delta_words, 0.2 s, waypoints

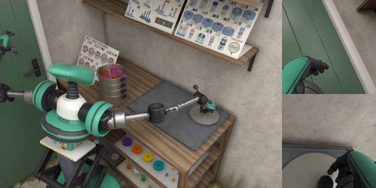R 450 1197 1309, -8 97 22, 97 2 26, 29, tips 15 16 124, 15 77 126, 6 44 74, -10 40 66, -21 39 59. L -770 743 1413, 9 62 78, 20 75 -63, 96, tips 15 12 123, 21 -106 124, 4 -106 125, -13 -107 122, -28 -104 102. Base. Camera 2052, 0 63 78, 100 0 0

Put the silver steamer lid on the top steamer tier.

R right 0 close 6t500504500i500494500m500501499r500500500l500500500 L right 0 B500500500
